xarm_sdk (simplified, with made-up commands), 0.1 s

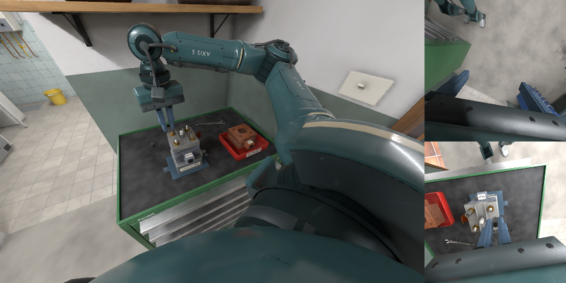R 428 -219 211, 0 -1 -100, 24 97 0, 12. L 351 416 274, 0 0 -100, 0 100 0, 110. Base. Head -46 42. Camera 88 -60 461, 52 -53 -67, -72 -70 0
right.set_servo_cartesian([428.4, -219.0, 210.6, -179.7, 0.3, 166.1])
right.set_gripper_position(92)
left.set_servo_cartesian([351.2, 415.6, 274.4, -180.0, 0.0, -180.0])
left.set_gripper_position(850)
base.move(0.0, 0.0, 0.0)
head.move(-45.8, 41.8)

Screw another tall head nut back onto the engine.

right.set_servo_cartesian([414.9, -225.3, 198.6, -180.0, 0.0, 179.1])
right.set_gripper_position(1)
left.set_servo_cartesian([351.2, 415.6, 274.6, -180.0, 0.0, -180.0])
base.move(-0.2, -0.1, 0.0)
head.move(-45.7, 41.8)
